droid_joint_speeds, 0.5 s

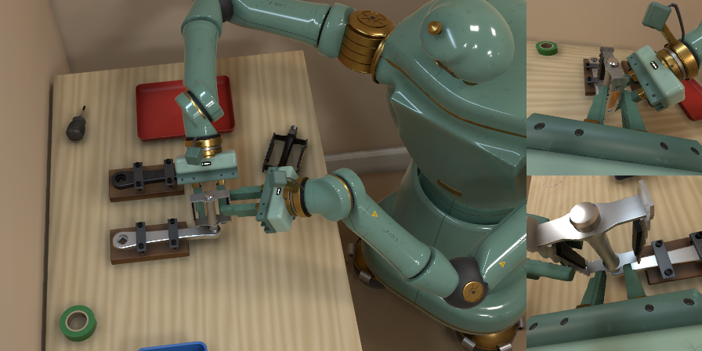R joints 131 74 -102 114 116 -56 8, 617 -267 851, 49 50 -72, 71 -70 0, 27. L joints 85 -10 -52 91 59 -72 33, 600 -234 911, 41 -83 -38, -89 -45 0, 22. Torso joints 85. Camera 1229 377 2216, -44 -37 -81, -62 78 -2

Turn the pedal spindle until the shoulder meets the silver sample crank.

[0.16, -0.01, -0.16, 0.01, 0.03, 0.03, -0.01, 0.93, 0.01, 0.00, 0.01, 0.01, 0.01, -0.02, 0.01, 0.82, -0.005]
